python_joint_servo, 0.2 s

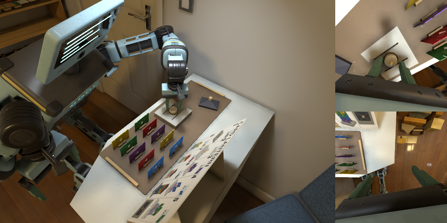R joints 164 62 -88 109 -61 115 -126, 422 -329 232, 0 0 -100, 0 -100 0, 110. L joints 143 43 -94 104 103 -93 -1, 522 199 68, 0 -1 -100, -89 -46 1, 46. Torso joints 229. Base. Camera 782 -451 757, -28 64 -72, 90 43 3
right.servo_j([2.865, 1.085, -1.541, 1.903, -1.059, 2.015, -2.201])
right.gripper.move(0.110)
left.servo_j([2.490, 0.746, -1.644, 1.823, 1.789, -1.622, -0.012])
left.gripper.move(0.046)
torso.move(0.229)
base.move(0.000, 0.000, 0.000)

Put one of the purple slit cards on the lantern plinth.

left.servo_j([2.507, 0.690, -1.609, 1.793, 1.819, -1.657, -0.099])
left.gripper.move(0.017)
